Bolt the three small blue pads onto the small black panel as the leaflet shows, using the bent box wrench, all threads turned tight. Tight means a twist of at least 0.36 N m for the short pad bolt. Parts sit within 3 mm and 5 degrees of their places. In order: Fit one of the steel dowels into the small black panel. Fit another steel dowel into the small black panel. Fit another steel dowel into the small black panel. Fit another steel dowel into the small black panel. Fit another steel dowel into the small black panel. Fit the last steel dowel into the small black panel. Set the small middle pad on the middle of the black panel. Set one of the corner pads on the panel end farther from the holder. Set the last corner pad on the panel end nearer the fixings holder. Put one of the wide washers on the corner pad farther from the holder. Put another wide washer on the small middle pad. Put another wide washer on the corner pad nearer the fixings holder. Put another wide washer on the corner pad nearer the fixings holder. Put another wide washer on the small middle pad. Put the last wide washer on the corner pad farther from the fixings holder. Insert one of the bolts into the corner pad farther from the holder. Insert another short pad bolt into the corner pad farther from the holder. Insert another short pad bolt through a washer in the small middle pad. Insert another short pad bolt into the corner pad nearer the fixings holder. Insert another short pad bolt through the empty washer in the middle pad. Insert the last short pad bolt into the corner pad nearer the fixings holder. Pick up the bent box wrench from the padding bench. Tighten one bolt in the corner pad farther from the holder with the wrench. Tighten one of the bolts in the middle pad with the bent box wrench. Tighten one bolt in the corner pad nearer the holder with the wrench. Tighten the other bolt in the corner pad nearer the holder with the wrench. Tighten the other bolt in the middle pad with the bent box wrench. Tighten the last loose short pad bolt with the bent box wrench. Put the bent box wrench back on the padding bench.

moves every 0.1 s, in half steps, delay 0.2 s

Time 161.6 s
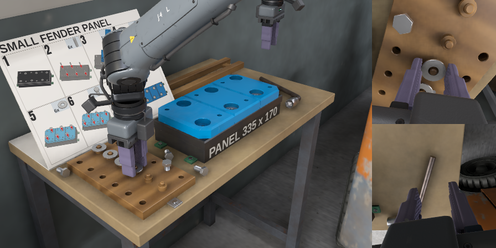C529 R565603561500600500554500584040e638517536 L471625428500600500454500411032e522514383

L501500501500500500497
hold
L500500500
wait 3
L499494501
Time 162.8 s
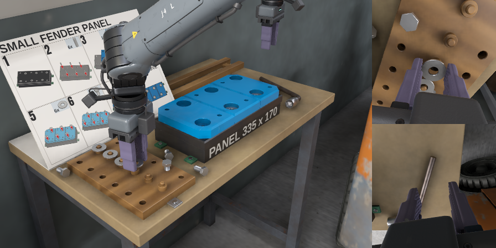C529 R565603561500600500554500584040e638517536 L474619430500600500460500408032e530513383

L597460566500424500500e600490522
L597462566500424500500
L591464563500426500500
L583472557500434500500
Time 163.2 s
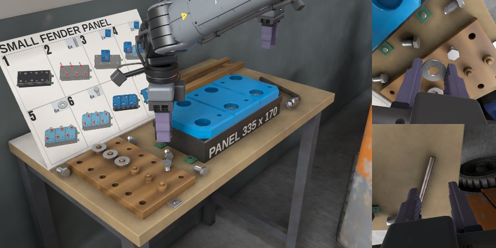C529 R565603561500600500554500584040e638517536 L493609442500600500511500401032e550511386

L558498539500454500500
L530524521500474500500
L511522509
hold
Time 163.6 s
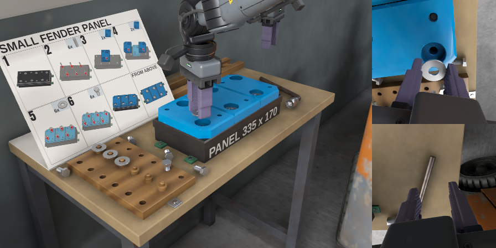C529 R565603561500600500554500584040e638517536 L508606453500600500551500414032e552510386

L499500499500500500500
hold
hold
hold
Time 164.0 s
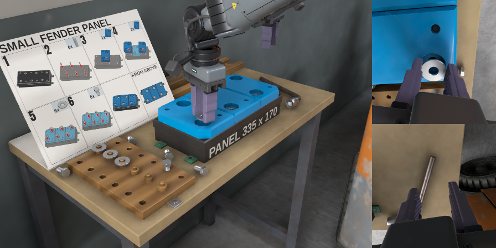C529 R565603561500600500554500584040e638517536 L509608454500600500553500415032e552511386

L499506501
L497512503
L499514501
L500510500
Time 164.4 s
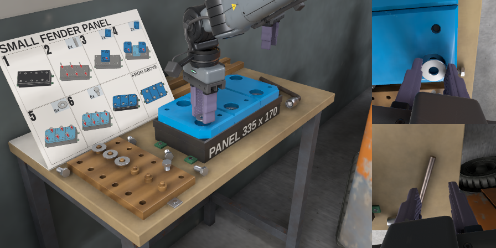C529 R565603561500600500554500584040e638517536 L509610454500600500553500415032e552511387

L500506500
hold
hold
hold
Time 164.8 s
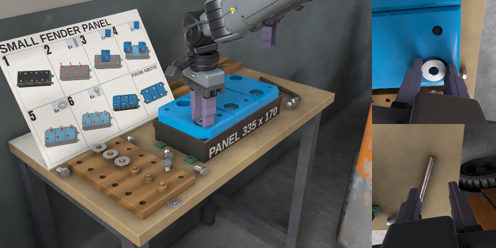C529 R565603561500600500554500584040e638517536 L508611454500600500553500415032e552512388

L500500500500500500510
hold
hold
hold
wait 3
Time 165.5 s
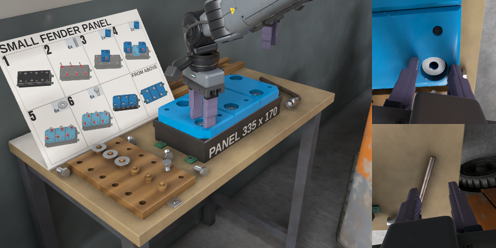C529 R565603561500600500554500584040e638517536 L508611454500600500553500415042e552512388

hold
L479476489500512500503e509496497
L453460479500524500500
L421478465500540500500
L395506455500554500500
L383518451500560500500e456532535
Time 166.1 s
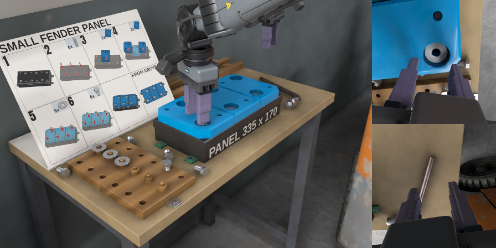C529 R565603561500600500554500584040e638517536 L501606451500600500542500409045e552512388

L384520449500560500500e435530527
L394524454500556500500e418522511
L408530460500548500500
L441542475500530500500
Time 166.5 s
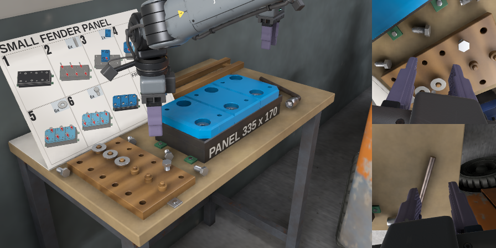C529 R565603561500600500554500584040e638517536 L476610440500600500498500400045e538518394

L475550488500512500500
L496534496500504500500
hold
hold
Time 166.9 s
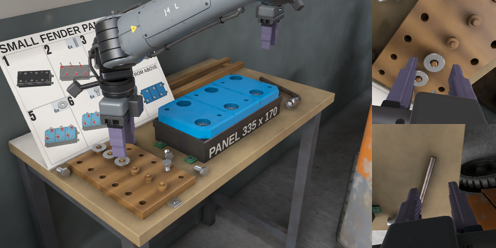C529 R565603561500600500554500584040e638517536 L465620434500600500478500402045e526519392

hold
L496522504
L490540504500500500497
L490528501
